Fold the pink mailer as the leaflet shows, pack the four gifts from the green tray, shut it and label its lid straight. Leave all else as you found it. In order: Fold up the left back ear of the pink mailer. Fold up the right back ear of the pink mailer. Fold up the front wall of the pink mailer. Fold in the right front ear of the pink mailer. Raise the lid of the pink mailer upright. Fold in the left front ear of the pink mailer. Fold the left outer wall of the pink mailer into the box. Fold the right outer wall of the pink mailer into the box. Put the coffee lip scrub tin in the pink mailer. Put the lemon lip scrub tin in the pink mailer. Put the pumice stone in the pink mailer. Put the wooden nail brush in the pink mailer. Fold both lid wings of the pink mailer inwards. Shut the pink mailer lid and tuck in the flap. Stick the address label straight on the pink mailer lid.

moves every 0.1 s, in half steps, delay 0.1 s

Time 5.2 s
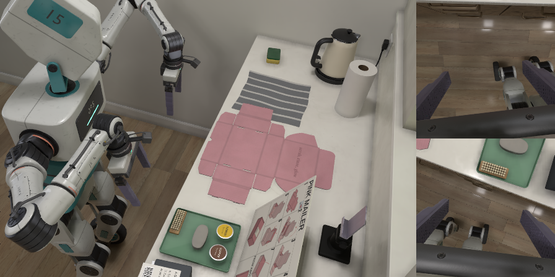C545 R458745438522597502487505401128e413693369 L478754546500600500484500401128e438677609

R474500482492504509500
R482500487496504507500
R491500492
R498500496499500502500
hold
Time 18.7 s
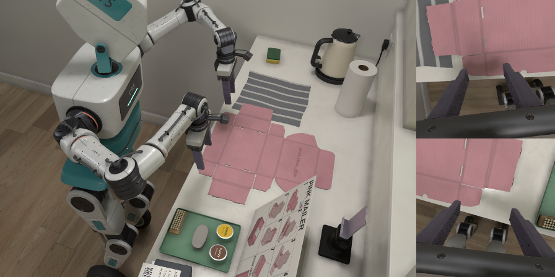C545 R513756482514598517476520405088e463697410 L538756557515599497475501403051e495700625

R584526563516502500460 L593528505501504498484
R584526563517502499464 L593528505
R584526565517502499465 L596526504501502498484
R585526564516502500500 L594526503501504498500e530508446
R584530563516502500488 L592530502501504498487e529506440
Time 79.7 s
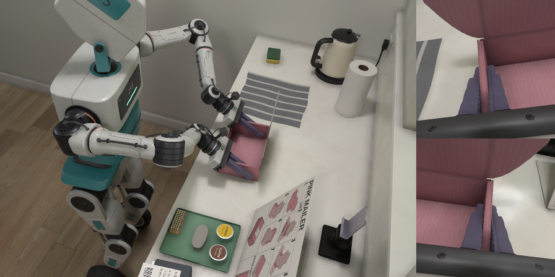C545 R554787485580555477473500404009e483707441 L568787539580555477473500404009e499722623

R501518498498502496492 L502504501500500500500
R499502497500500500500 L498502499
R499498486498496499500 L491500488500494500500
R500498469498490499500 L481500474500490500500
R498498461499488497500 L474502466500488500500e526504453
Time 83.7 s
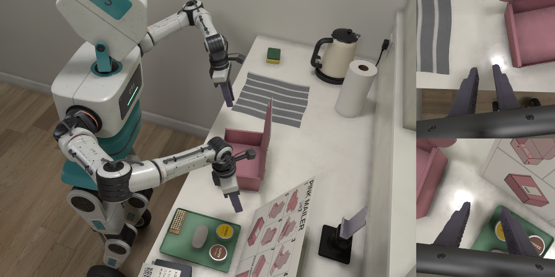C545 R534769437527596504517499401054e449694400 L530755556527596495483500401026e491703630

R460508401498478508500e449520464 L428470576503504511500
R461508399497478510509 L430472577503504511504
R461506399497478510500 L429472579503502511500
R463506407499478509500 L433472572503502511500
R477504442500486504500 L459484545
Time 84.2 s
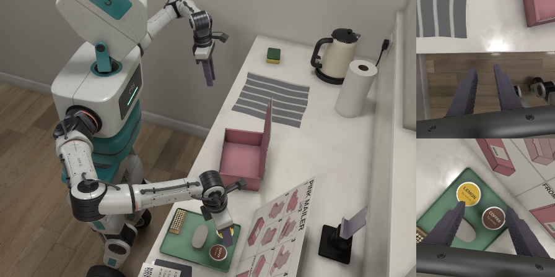C545 R523771410518598508537500407072e437700391 L510747576518598495479499402030e474706646

L486496515
R501502498
L502502501
hold
hold
hold
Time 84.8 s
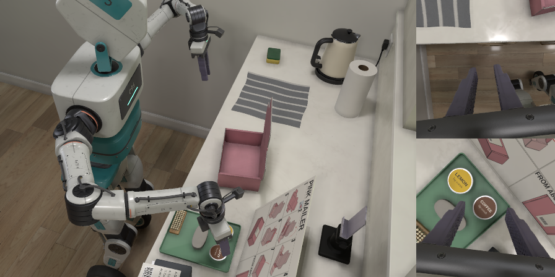C545 R522771407517598507539500408072e436701391 L509746578517598496479500402030e472706646

R499498502
R499498502
hold
hold
R497540501
R496576500500502500500e502518497
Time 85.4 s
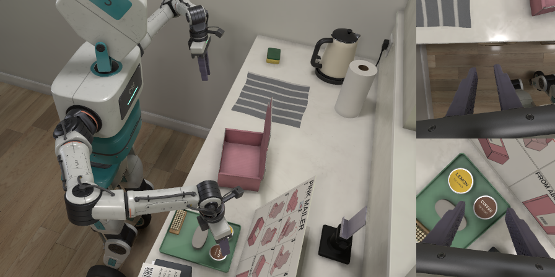C545 R522771407518598507539500408072e436702391 L509746578517598496479500402030e472706646

R494580499
R498558499
R500532500
R500510500
hold
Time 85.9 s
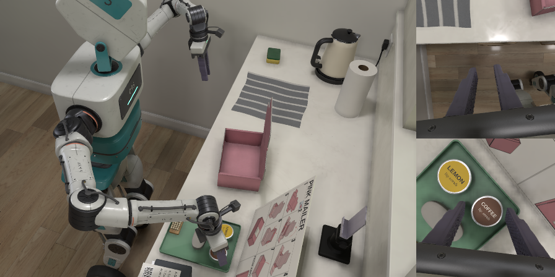C545 R521787407517598507538500408072e436706390 L509746578517598496479500402030e472706646

R500500500500500500478
hold
hold
hold
hold
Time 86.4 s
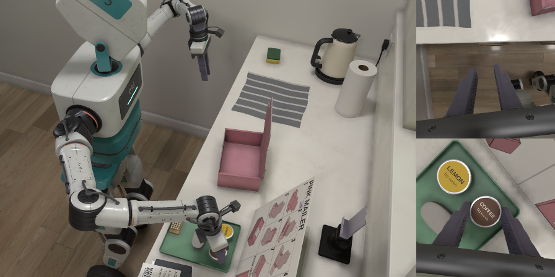C545 R521787407518598507538500408055e436706390 L509746578517598496479500402030e472706646

hold
R501456505500502500493
R506418518500502500504
R515418544500506500500e517462515
R526442572499512502500
R532456585499514502500
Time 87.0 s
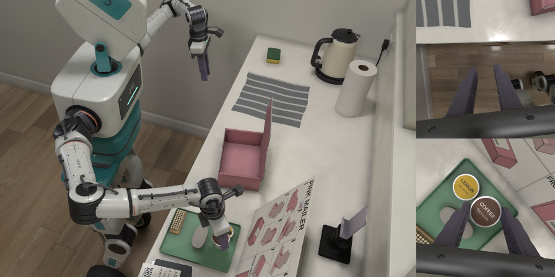C545 R524772416518598506533500406055e440699393 L508746578517598496479500402030e472706646

R532462590500514500500
R531462591501514498500e550470537
R531462591501514498500e550464545
R534466591500516500500
R534472591502516501500
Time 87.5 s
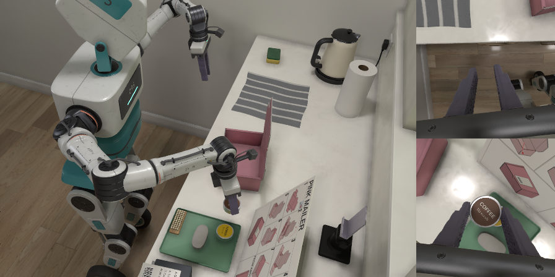C545 R533762441518598503519499402055e454690405 L509746578517598496479500402030e472706646

R533480592503514499500
R534490593501514498500e552480564
R535498596500516500500
R535506596500516500500
R533516595501514498500
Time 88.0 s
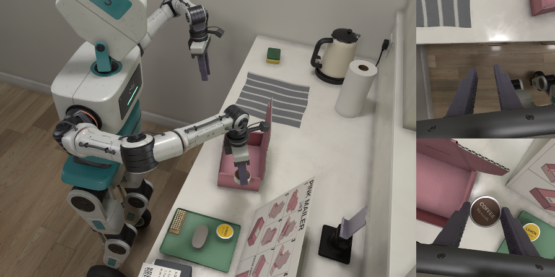C545 R542760467518598500504500400055e469687424 L509746578517598496479500402030e472706646

R534518593501514498500e544506581
R533520592501514498500e541508586
R533522595499514497500e539516589
R534522593499514497500e536524595
R531520587501514498500e527526594
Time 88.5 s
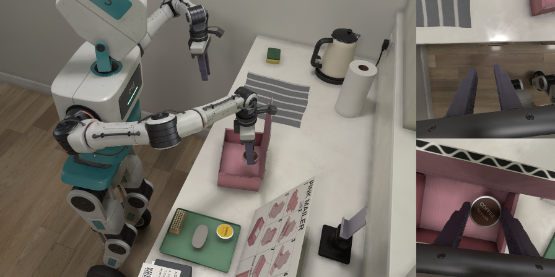C545 R552765493518598498491499400055e481691448 L509746578517598496479500402030e472706646

R519512554
R506502518501502498500
R501498498
hold
R500506500
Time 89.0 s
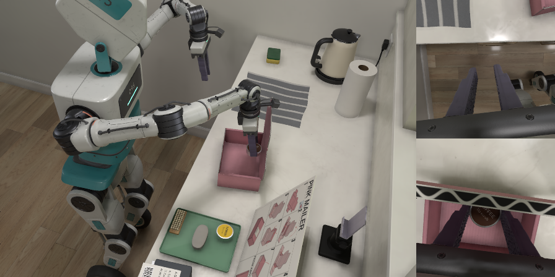C545 R554767500519598498487500401055e482693456 L509746578517598496479500402030e472706646

R500536500
R499568497500502500500
R499580497
R499574497
R500556500e507524504
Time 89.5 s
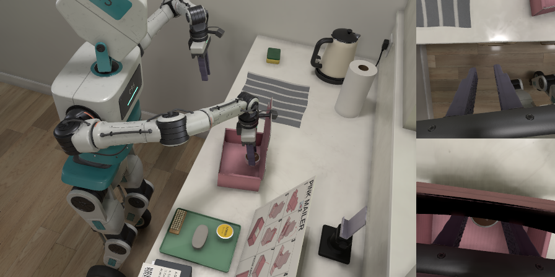C545 R554783500519598497486500401055e485701455 L509746578517598496479500402030e472706646

R500536500500500500510
R500516500500500500509
hold
hold
hold
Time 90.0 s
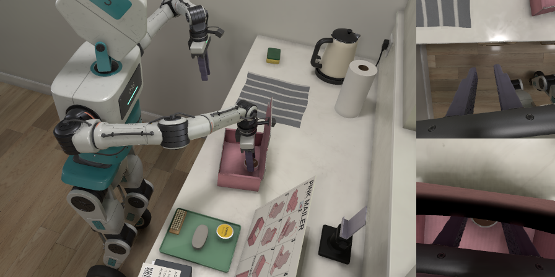C545 R554788500519598497486500401064e485703455 L509746578517598496479500402030e472706646

hold
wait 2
R500458500
R500414500
R497398493e487448494
R493410481e485450486
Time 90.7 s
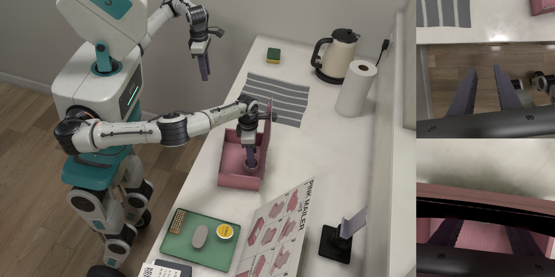C545 R554776500519598498486500401064e483696454 L509746578517598496479500402030e472706646

R484442453e480460455
R474476423500500500503e475468426
R467498408
R467506405
R466510407499500502500
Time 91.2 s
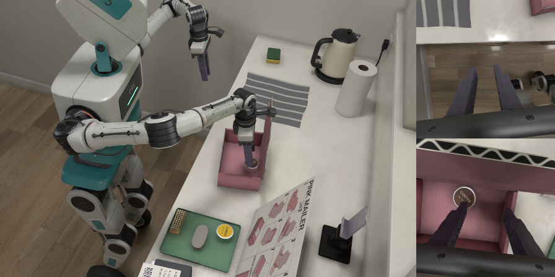C545 R548766482519598497486500401067e476688435 L509746578517598496479500402030e472706646

R466510407e460494424
R466510407e456496429
R467508405499500502503e454502430
R466510407e452506433
R466510407e449508438
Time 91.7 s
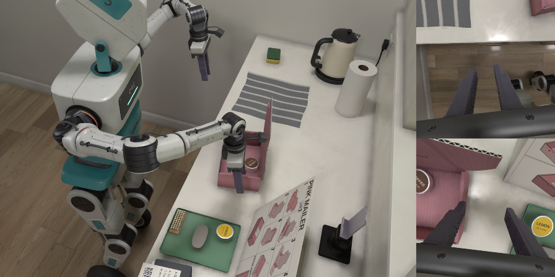C545 R538768456519598497486500401070e463688414 L509746578517598496479500402030e472706646

R466510407e446510442
R466508407e446512446
R466508407e444514450
R469508413500500500503e449516457
R481506446
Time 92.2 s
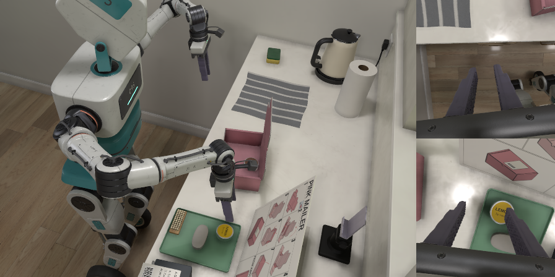C545 R529771431519598497486500401070e448692400 L509746578517598496479500402030e472706646

R494502482
hold
hold
hold
hold
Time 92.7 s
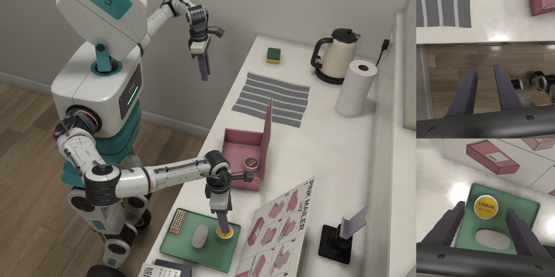C545 R527771426519598497486500401073e446692399 L509746578517598496479500402030e472706646

R498538499
R496576500
R496580500
R498560499e511516502
R500532500e508508502
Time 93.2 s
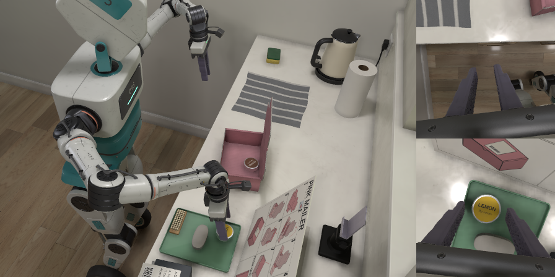C545 R527785426519598497486500401073e449698398 L509746578517598496479500402030e472706646

Re503500502
hold
R500498500500500500477
hold
hold
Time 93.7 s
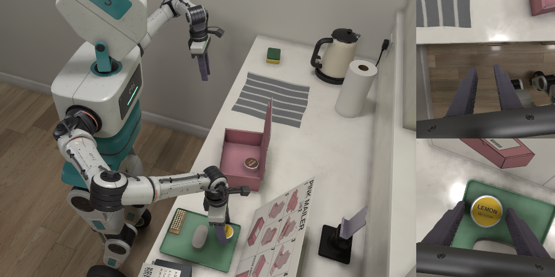C545 R527787426519598497486500401069e449698398 L509746578517598496479500402030e472706646

hold
hold
hold
R501456505500500500494
R503416518
R507414546
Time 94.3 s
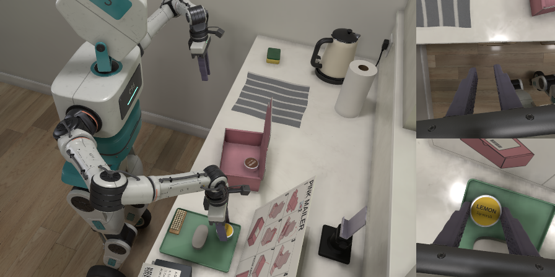C545 R527781427519598497486500401055e448695399 L509746578517598496479500402030e472706646

R512436573
R514448588e538466542
R515454591e538462549
R514456593
R515462595
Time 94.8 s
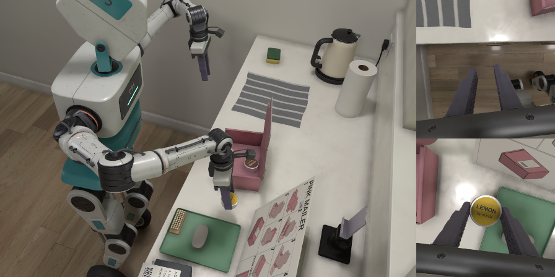C545 R530765448519598497486499401055e457685410 L509746578517598496479500402030e472706646

R515474598
R514486600e545482565
R515498603e545486569
R517508604e545498572
R516520601e544508574
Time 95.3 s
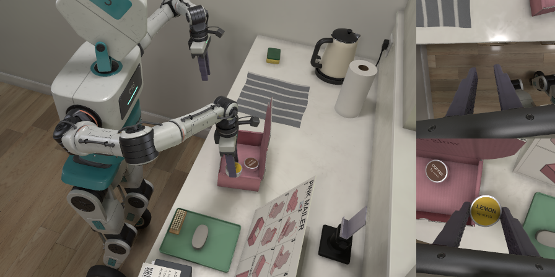C545 R534760476518598497486499401055e470682428 L509746578517598496479500402030e472706646

R515526598e540512576
R515528598e537514578
R514524593
R509514559
hold
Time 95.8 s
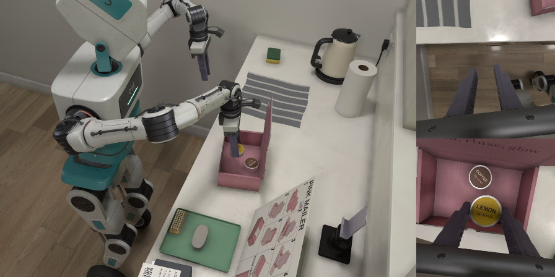C545 R538767502518598497486499401055e479686448 L509746578517598496479500402030e472706646

hold
R499500497
R500500500
hold
R500520500
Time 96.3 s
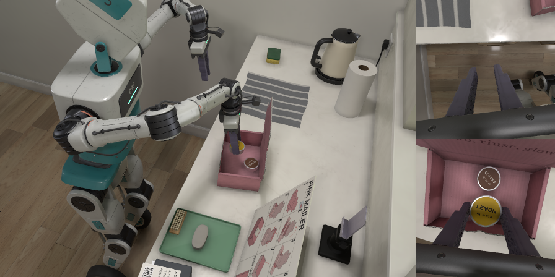C545 R538767502519598497486500401055e478686447 L509746578517598496479500402030e472706646

R500554500
R499576502
R499580502e514532508
R500566500
R500544500
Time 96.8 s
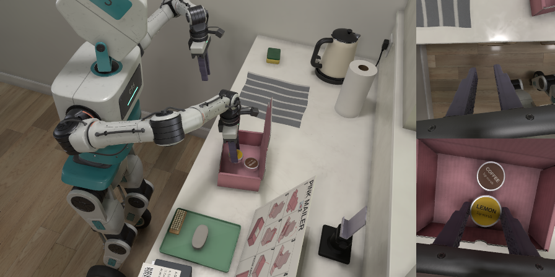C545 R538783503519598497486500401055e482694449 L509746578517598496479500402030e472706646

R500524500500500500510
R500510500500500500509
hold
hold
hold
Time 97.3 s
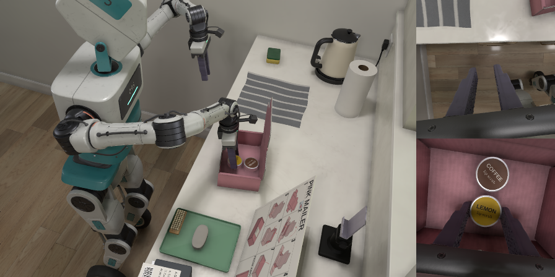C545 R538788503519598497486500401055e482695449 L509746578517598496479500402030e472706646

hold
hold
hold
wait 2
R500456500
R499410497e484454492
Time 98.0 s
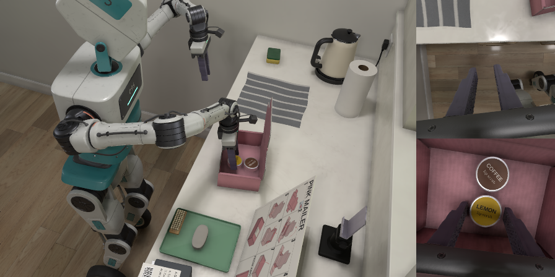C545 R538784503519598497486500401064e482694448 L509746578517598496479500402030e472706646

R496396491500496500500e478446487
R491408480500490500500
R483444459499478502500
R476480439499468502500
R474500428500466500500
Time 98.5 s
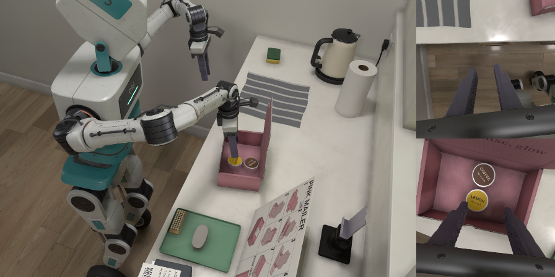C545 R535765494519598500502500400064e475685437 L509746578517598496479500402030e472706646

R474506428500464500500e464504420
R473508430499464502500e464506429
R473508430499464502500e461512429
R471508428500466500500e458518430
R470510430500466500500e455520435
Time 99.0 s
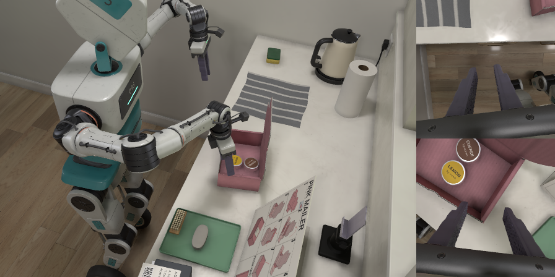C545 R527767474518598507535500406064e464688416 L509746578517598496479500402030e472706646

R472508431499464502500e455520442
R473508430499464502500e455522447
R473508430499464502500e453522450
R471510428499464502500e453524455
R473508430500464500500e450524458
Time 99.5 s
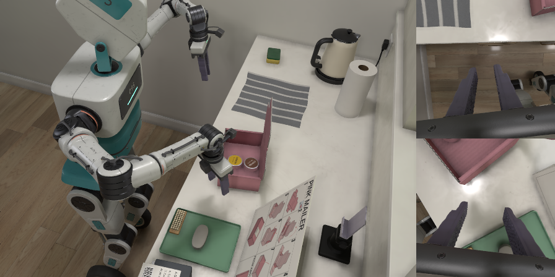C545 R519769455514598512565500424064e451694401 L509746578517598496479500402030e472706646

R472508431500464500503e452520464
R470508430499464502500
R473508430499464502500
R473508430500464500500
R473508430498464499500
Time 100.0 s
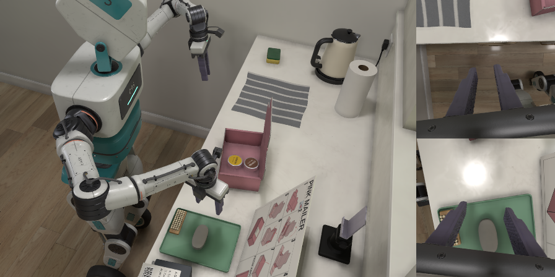C545 R512771436509598517587500450067e438700392 L509746578517598496479500402030e472706646

R470508430498464499500
R473508437499468502500
R484504460499480502500
hold
R500500500
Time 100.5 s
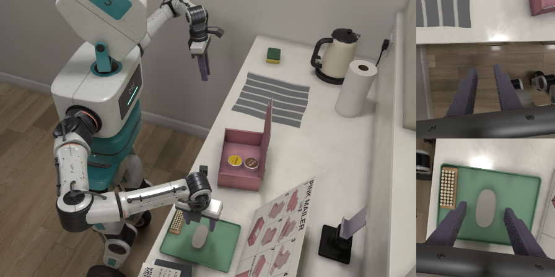C545 R506773423505598518596500471067e431704389 L509746578517598496479500402030e472706646

hold
R500506500
R500538500e498504499
R498572499e501512498
R498576499500498500500
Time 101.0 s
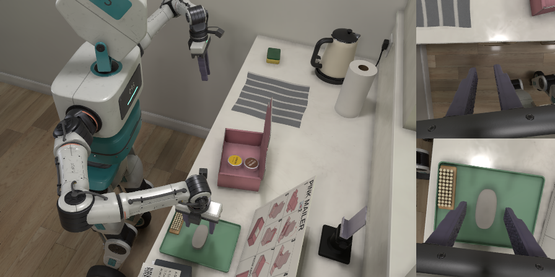C545 R506781423505598518596500470067e431705389 L509746578517598496479500402030e472706646

R500560500
R500532500
R500510500
hold
R500500500500500500470
hold
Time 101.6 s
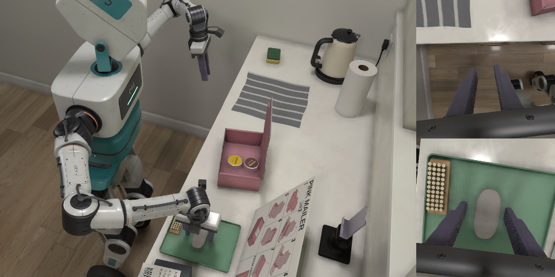C545 R506789423505598518596500471067e432708388 L509746578517598496479500402030e472706646

hold
hold
hold
hold
hold
R500500500500500500493
R500500500500500500504
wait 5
R503456507500504500500
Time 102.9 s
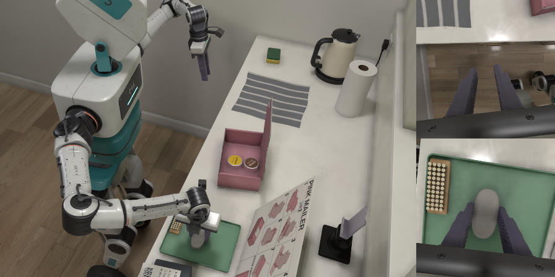C545 R506789423505598518596500471042e432708388 L509746578517598496479500402030e472706646

R508416517500508500500
R518420544500518500500
R529444572500530500500e537464520
R536460580500536500500e549462527
R536464583500536500500e550464530
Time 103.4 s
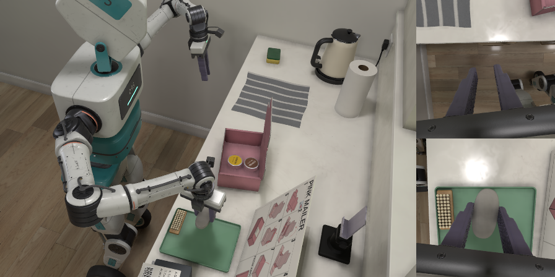C545 R512772436509598516588500452042e439700392 L509746578517598496479500402030e472706646

R537466586500536500500
R538466584500536500500
R536468583503536499500
R536470583503536499500e552466550
R536476583501536498500e554464558
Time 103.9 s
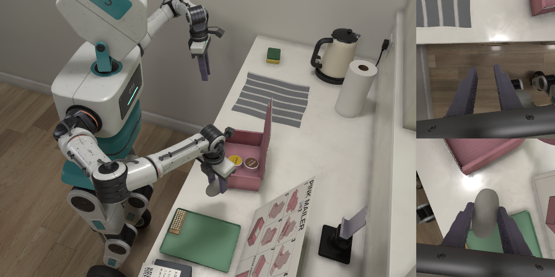C545 R522763459513598512566500425042e454691404 L509746578517598496479500402030e472706646

R538482584500538500500e554470565
R538490584500538500500e553478570
R537498586501536498500e553482574
R539506587501536498500e550488580
R539514587501536498500e549496586
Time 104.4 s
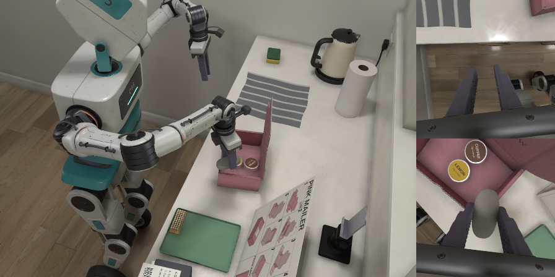C545 R532761483517598506536500407042e469685425 L509746578517598496479500402030e472706646

R539518587501536498500e547502589
R539518587501536498500e542506593
R540518585501536498500e536512599
R538520584500536500500
R537520586500536500500
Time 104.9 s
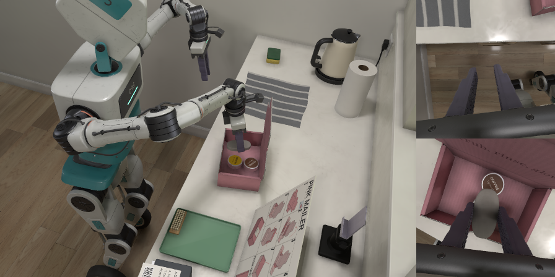C545 R543766507518598500502500400042e480688452 L509746578517598496479500402030e472706646

R536518580499534497500
R523510551499520497500
R508504517501506498500
hold
hold
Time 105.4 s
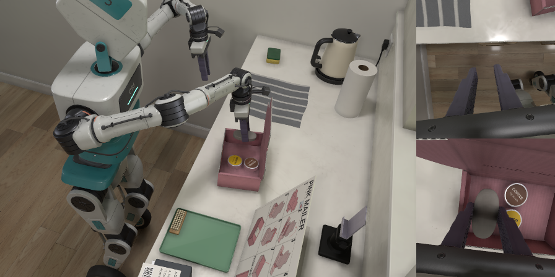C545 R548769518518598497486500401042e483693467 L509746578517598496479500402030e472706646

hold
hold
R499536497
R499572497e508528498
R500582500e508530502
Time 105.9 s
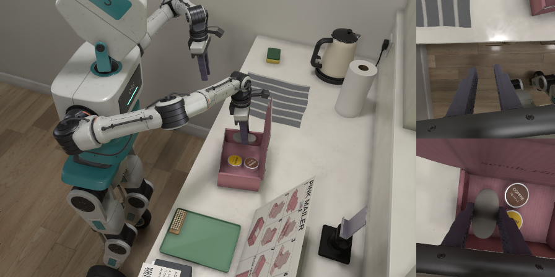C545 R548777518518598497486500401042e484697467 L509746578517598496479500402030e472706646

R500572500
R500556500
R500536500500498500510
R500516500500500500509
hold
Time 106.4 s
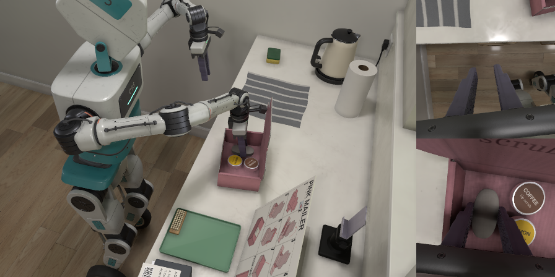C545 R548789518518598497487500401045e485703467 L509746578517598496479500402030e472706646

hold
hold
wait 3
R500454500
R500410500
R496392495500498500500e485440491
